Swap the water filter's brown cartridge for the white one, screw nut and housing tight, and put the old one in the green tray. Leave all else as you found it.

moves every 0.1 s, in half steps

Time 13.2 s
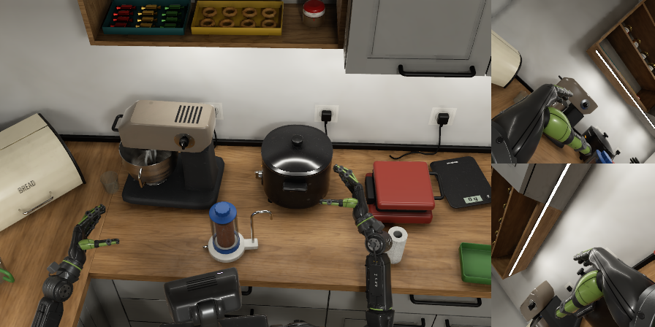C547 R551841542410483540543464583096t515488623i521606624m504606625r487607622l472604602e579911448 L385839510589489544545525414096t515512623i521394624m504394625r487393622l472396602e336889405

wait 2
Li501500500r500511501l500502501
Li502500500m501500500r500542494l502524507
Li502500500m502500500r502563467l506554496
Lr503549448l507560468
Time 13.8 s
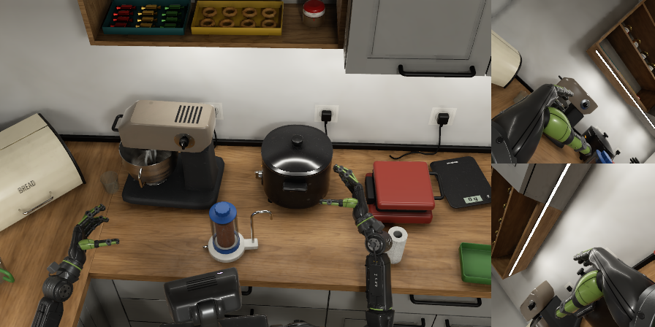C547 R551841542410483540543464583096t515488623i521606624m504606625r487607622l472604602e579911448 L385839510589489544545525415096t515512623i523395624m505394625r488439612l474425609e336889405

Ll505537455
Ll501510466
hold
Lr500500498l500498495
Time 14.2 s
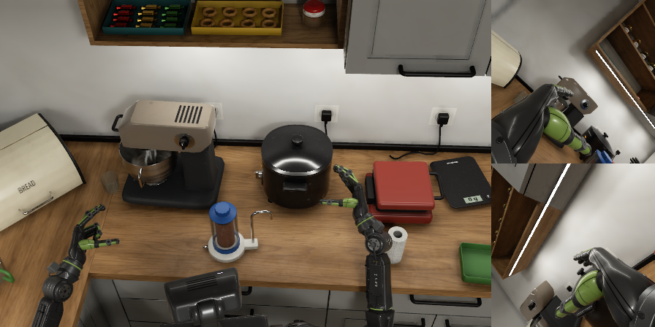C547 R551841542410483540543464583096t515488623i521606624m504606625r487607622l472604602e579911448 L385839510589489544545525415096t515512623i523394624m506394625r490460570l478462563e336889405

Lr500499496l501499497
Ri501500500r500489501l500498501
Ri502500500m501500500r500458494l502476507 Lr500500498l500500499
Ri502500500m502500500r502437467l506446496 Lr500500499
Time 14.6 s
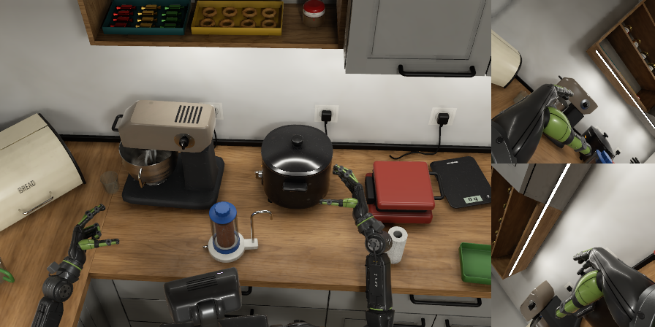C547 R551841542410483539543464583096t515488623i522605624m504606625r487588622l472597606e579911448 L385839510589489544545525415096t515512623i523394624m506394625r490460567l479461560e336889405

Rm502500500r503451448l507440468
Rl505463455
Rl501490466
hold
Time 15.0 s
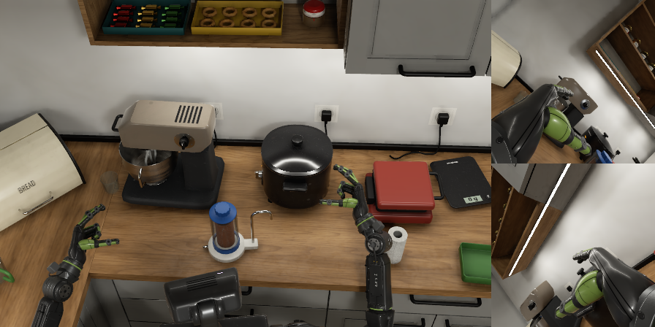C547 R551841542410483540543464583096t515488623i523606624m506606625r490540571l479538566e579911448 L385839510589489544545525415096t515512623i523394624m506394625r490460566l479461560e336889405

Rr500500498l500502495
R500496500r500501496l501501497 L500496500
R500488500e500488500 L500488500e500488500
R500476500r500500498l500500499e500476500 L500476500e500476500
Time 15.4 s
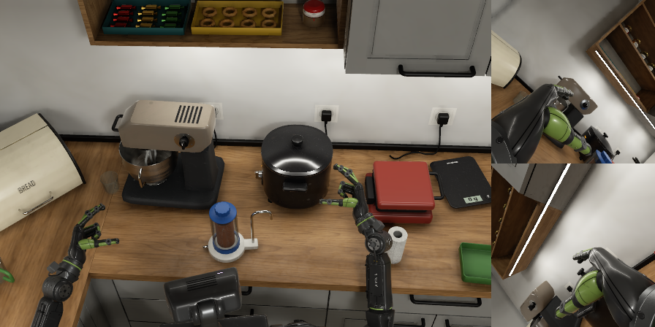C547 R551840542410483539543464583096t515488623i523606624m506606625r490540567l479539560e579910448 L385837510589489544545525414096t515512623i523394624m506394625r490460566l479461560e336888405

R500464500r500500499e498466500 L500464500e500466500
R500456500e500458500 L500456500e500458500
R500448500e504450502 L500448500e498450502
R500450500e504452502 L500450500e498452502
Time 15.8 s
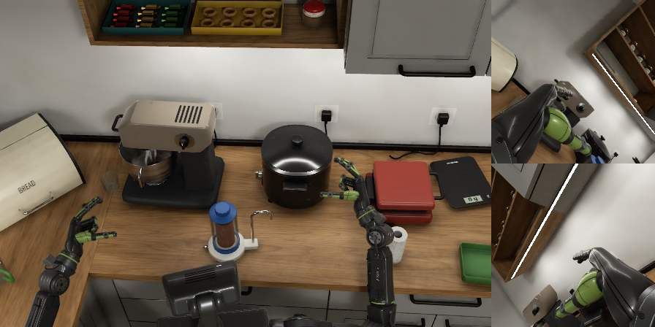C547 R551831542410483539543464583096t515488623i523606624m506606625r490540566l479539560e580901448 L385828510589489544545525415096t515512623i523394624m506394625r490460566l479461560e336879405

R500454500e502456500 L500456500e500456502
R500458500e500458500 L500458500e500458500
R500458500e500458500 L500458500e500458500
R500456500e500458500 L500456500e500458500
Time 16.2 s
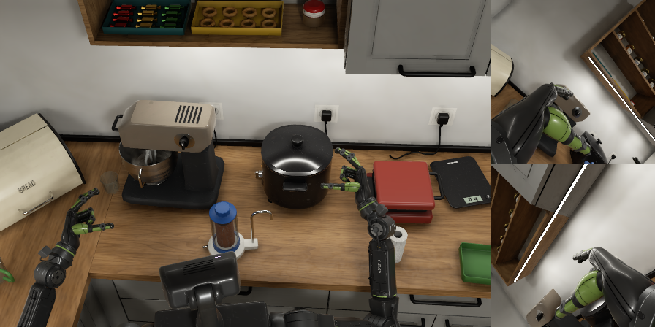C547 R551821542410483539543464583096t515488623i523606624m506606625r490540566l479539560e580892448 L385819510589489544545525414096t515512623i523394624m506394625r490460566l479461560e336869405

R500456500e500456500 L500454500e500456502
R500456500e500456500 L500454500e500456500
R500456500e500456500 L500456500e500456500
R500456500e500458500 L500456500e500458500
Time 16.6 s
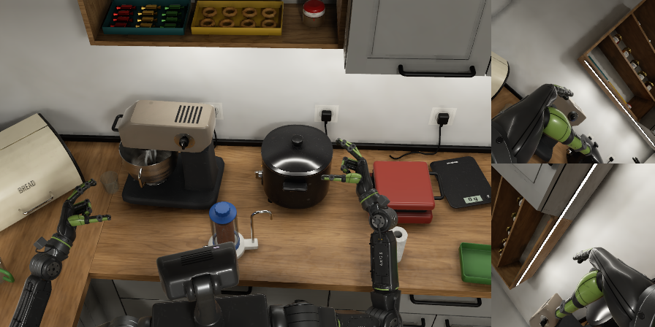C547 R551812542410483539543464583096t515488623i523606624m506606625r490540566l479539560e580882448 L385809510589489544545525414096t515512623i523394624m506394625r490460566l479461560e336860405

R500456498e500458500 L500458498e500460500
R500458498e500460500 L500460498e500460500
R500460498e498462500 L500462498e500462500
R500460500e500460500 L500458500e500460500
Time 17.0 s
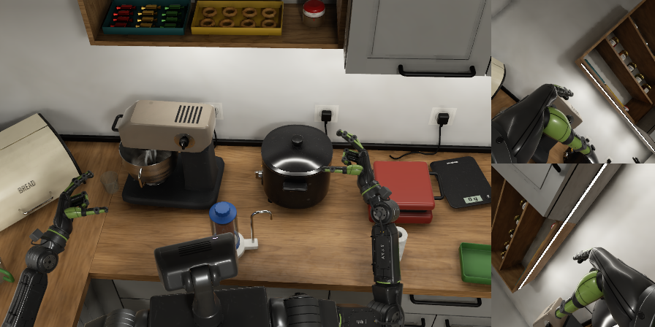C547 R551803542410483540543464583096t515488623i523606624m506606625r490540566l479539560e580874448 L385801510589489544545525414096t515512623i523394624m506394625r490460566l479461560e336851405

R500458500e500460500 L500456500e500458500
R500458498e500460500 L500458498e500460500
R500464498e496464500 L500464498e502466498
R500474498e492472497 L500474498e504472496
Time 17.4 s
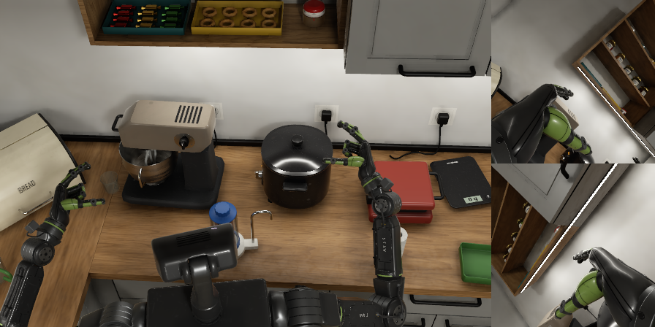C547 R551795542410483540543464583096t515488623i523606624m506606625r490540566l479539560e580865448 L385792510589489544545525414096t515512623i523394624m506394625r490460566l479461560e336843405

R500484498e494484497 L502484498e504484498
R500494498 Le502498502
L500498498
hold
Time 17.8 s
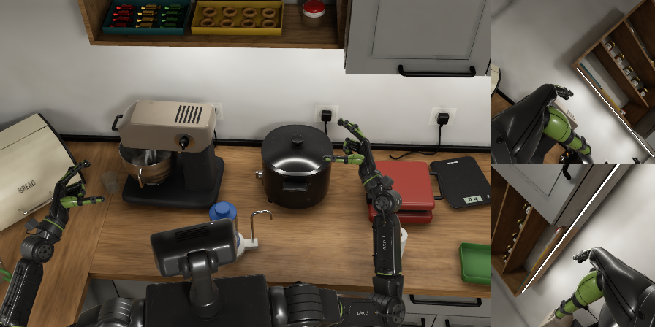C547 R551794542410483540543464583096t515488623i523606624m506606625r490540566l479539560e579863448 L385791510589489544545525415096t515512623i523394624m506394625r490460566l479461560e337841405

hold
hold
B499500495
B496502481
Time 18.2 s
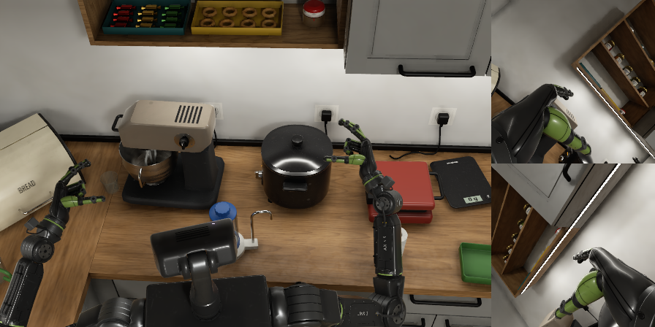C547 R552793541410483540544464582096t515488623i523606624m506606625r490540566l479539560e579863447 L386791511590489543545525414096t515512623i523394624m506394625r490460566l479461560e337841405

B493504463
B490505452
B490505454
B493503466
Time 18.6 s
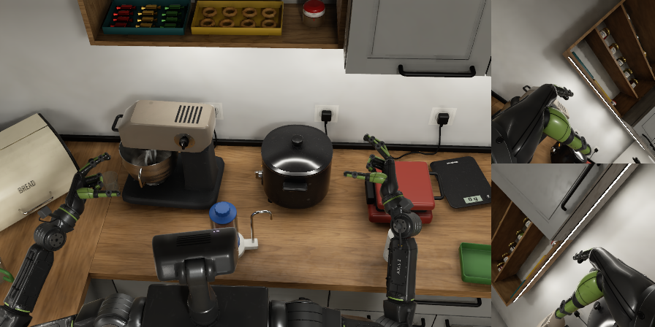C547 R566793524416483552554464576096t515488623i523606624m506606625r490540566l479539560e581863429 L398791515594489531533525409096t515512623i523394624m506394625r490460566l479461560e335841418

B497501484
hold
hold
hold
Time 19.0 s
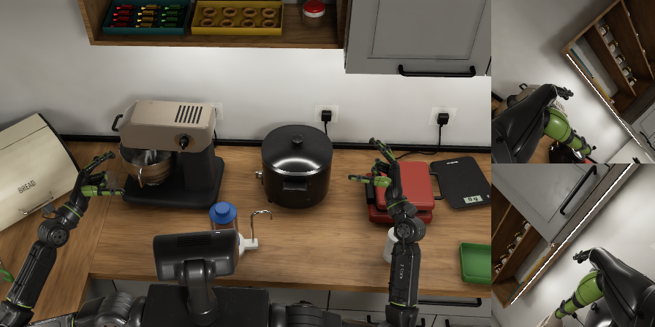C547 R568793523417483553555464575096t515488623i523606624m506606625r490540566l479539560e581863425 L400791517595489530532525408096t515512623i523394624m506394625r490460566l479461560e335841421

hold
hold
R480510500495496491500t500505501i500493501m500494500 L520510502505508515500t500495501i500507501m500506500
R461526506489494485500t500512501i500485501m500488500 L541524510509516529500t500488501i500515501m500512500
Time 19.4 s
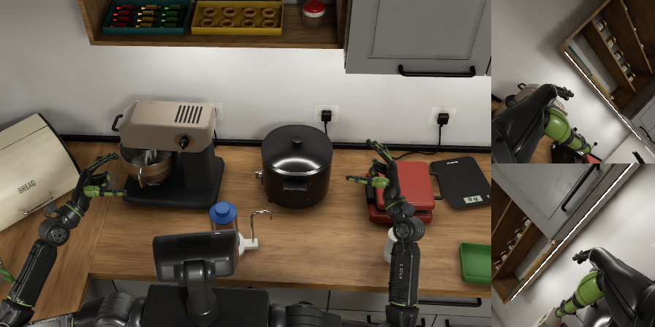C547 R565795523415488552553464577095t515491624i523600625m506603625r490540566l479539560e582863425 L403793517596495526526529408095t515509624i523400625m506398625r490460566l479461560e335841422

R447536511486490479500t500513501i500486501m500488500 L557534516512520539500t500487501i500514501m500512500
R439542512482488474500t500513500i501489500m500488500 L561538516514522544500t500487500i501511500m500512500
R441540510484490476500t500512500i501489500m500488500 L557534514512522541500t500488500i501504500m500512500
R447538509486490479500t500513500i500490500m500488500 L549530511511518535500t500494500i500503500m500505500
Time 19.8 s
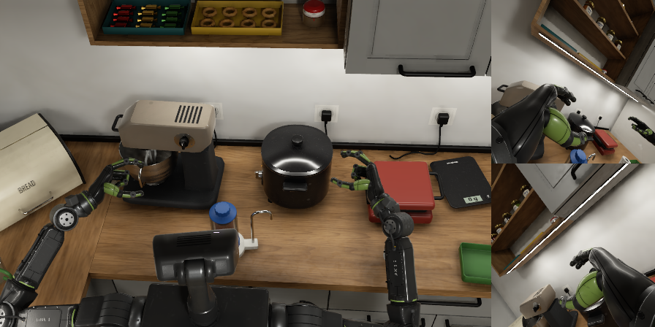C547 R552805526411508545541466585062t515508624i524583626m506586625r490540566l479539560e585859424 L415802520597523511501541409064t515492624i524413626m506414625r490460566l479461560e334837433

R449536507486490479500t500512500i500489500m500488500 L543528508509516533500t500496500i500504500m500505500
R453534505486492479500t500509500i500495500m500495500 L541526508509514531500t500493500r500500499l500500499
R455536506486492481500t500503500i500496500m500495500 L541524508509514531500t500498500r500501500l501500500
R457538508486492481500t500502500m500496500 L543524508509516531500r499500500
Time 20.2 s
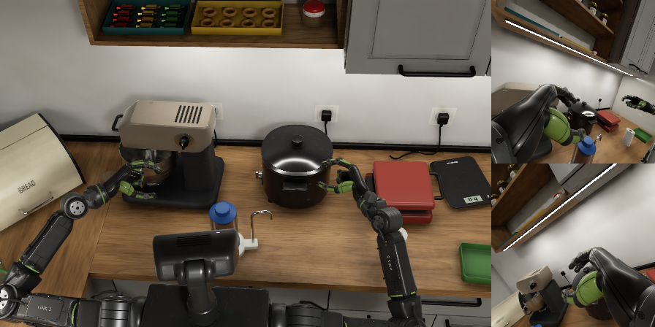C547 R542814528411526538530470591043t515518624i524576626m506577625r490540566l479539560e588854425 L424808522590544503480545413056t515488624i524416626m506417625r490460566l479461560e335831443

R451548511484490476500t500503499i500496499m500497499r500500499l500500499 L553530511511518535500r500500501
R443560510483488472500t500501500i500499500m500499500r500500499l501500500 L565536514514522544500
R441566510481486470500r499500500 L573540515515524548500t500501500
R441570510479486470500r500500501 L573540513515524548500r500500499
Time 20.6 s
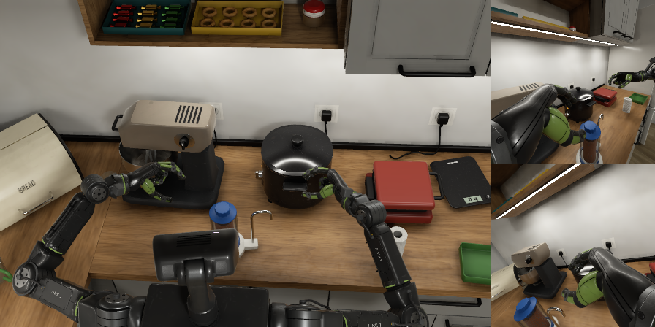C547 R530828530416548524515478596041t515519624i524574626m506575625r490540566l479539560e589850431 L438818526571571494452542423057t515489624i524417626m506417625r490460567l479461560e345835462

R443572510479486470500 L573540511513524548500
R443572510479486470500 L573540511513524548500
R445570511481488470500 L573542511515524548500
R447566509483488472500 L573542513515524548500
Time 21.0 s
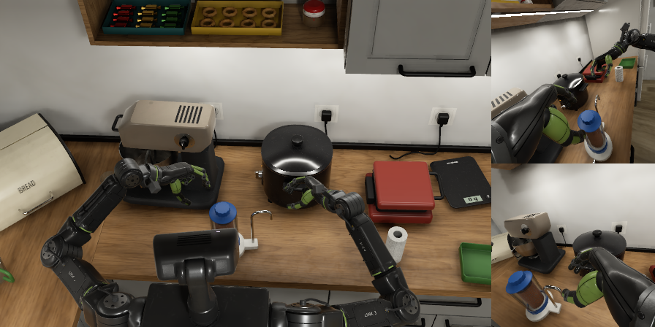C547 R518845532427568507502491600041t515519624i524574626m506575625r490540567l479539560e585849442 L453829529540591492426527438058t515490624i524417626m506417625r490460566l479461560e360833480

R453558507484490474500 L573542511515524548500
R461548506486492479500 L573544511516524546500
R476528502491496487500 L565540508514522542500
L558534508512520537500
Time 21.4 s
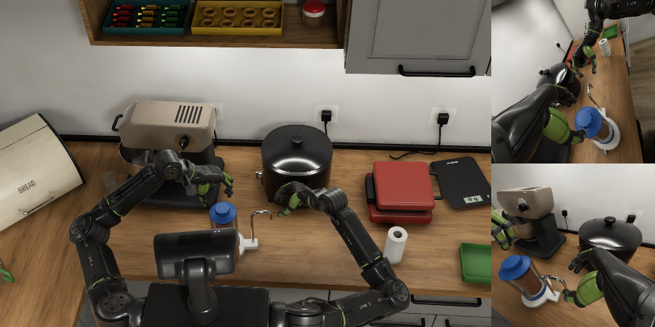C547 R512855534436577497496501600041t515519624i524574626m506575625r490540567l479539560e580850450 L466839532507600498411505454058t515490624i524417626m506417625r490460566l479461560e378827494

L536520502508512523500
L512506497503504508500
L498498498502500500500
hold
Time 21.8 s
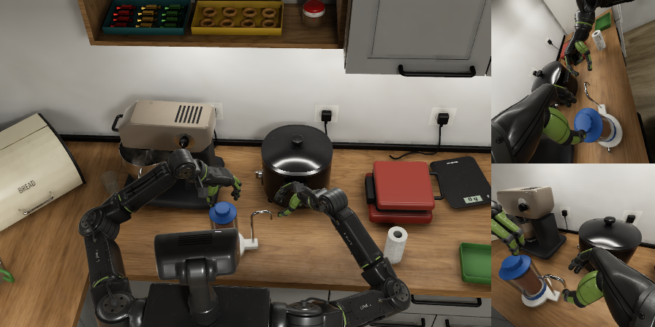C547 R512854533436577498497500600041t515519624i524574626m506575625r490540567l479539560e580850450 L470840532500600500409500458058t515490624i524417626m506417625r490460566l479461560e384825496

R496498500
hold
hold
R498496498 L498496496
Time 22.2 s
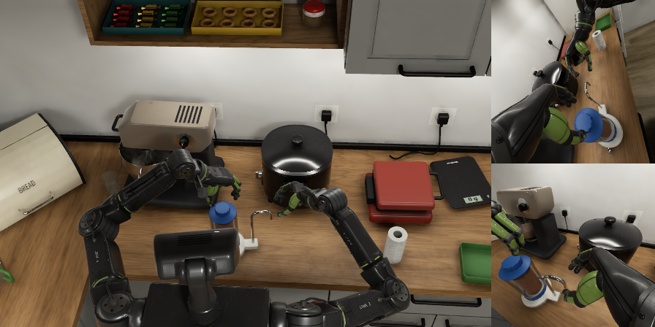C547 R512855534436576498497500600041t515519624i524574626m506575625r490540567l479539560e580850450 L470840532500600500409500458058t515490624i524417626m506417625r490460566l479461560e384825496

hold
hold
hold
R480512500500498500500t500503500i500498500m500499500r500500499 L496512502500538500500
R463528504t501511498i499494499m500495499r500500498l500500498 L494528503500572500500
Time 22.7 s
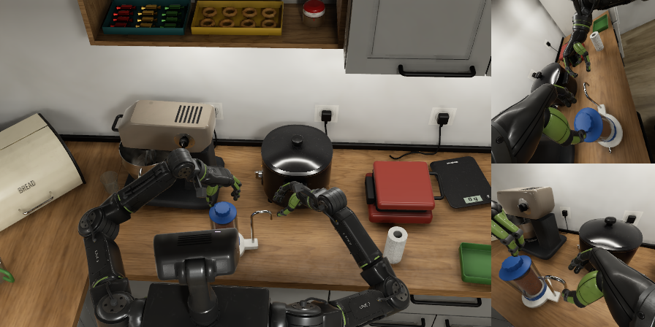C547 R511855534436577497496500600040t515519624i524574626m506575625r490540566l479539560e579851451 L469841532500600501406500467058t515490624i524417626m506417625r490460566l479461560e385825496

R459534504500498500500t500505499i500497499m500497499r500500499l500500499 L493538505498574500500
R468528501t501512498i499493499m500493499r500500498l500500498 L495538506500558498500
R476524496t499496501i500501501m500500501r500500501l500500501 L498534500500534498500
R480518494 L498532496
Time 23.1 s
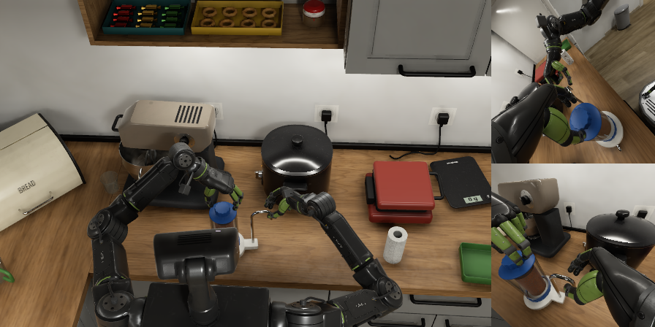C547 R504862535436576496495500600024t516529623i523568625m506569625r490540565l479539558e576854452 L469850533501600500400501509058t515490624i524417626m506417625r490460566l479461560e390830497

R488508495 L498528496
R494500497 L496522498
L498512500
hold
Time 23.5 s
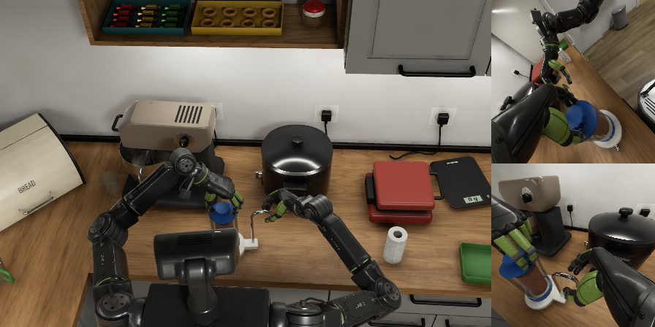C547 R502864534436576497495500600033t515522624i523571626m506571626r490540566l479539560e575855452 L469854533501600500400501510058t515490624i524417626m506417625r490460566l479461560e389833496

hold
L498500498
Lm501499500
L498504498
R498498498 L498508498
hold
Lt499499500
